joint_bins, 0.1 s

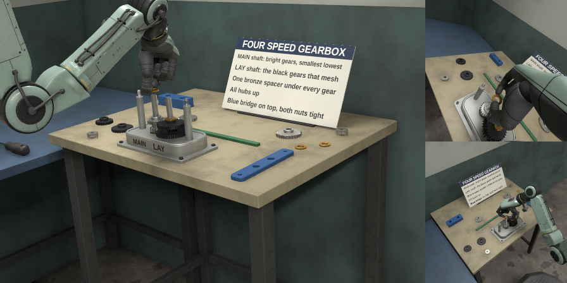R joints 12 3 122 30 -99 -28, 514 29 141, -7 13 -99, 87 50 0, 11, tips 23 35 129, 24 76 131, 8 54 76, -13 51 67. Torso joints 690. Base. Camera -426 -1104 494, 67 67 -32, 69 -72 -6

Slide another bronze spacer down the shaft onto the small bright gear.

128 127 126 128 130 127 0 128 128 128 128 128 128 128 128 128 128 128 128 128 128 128 128
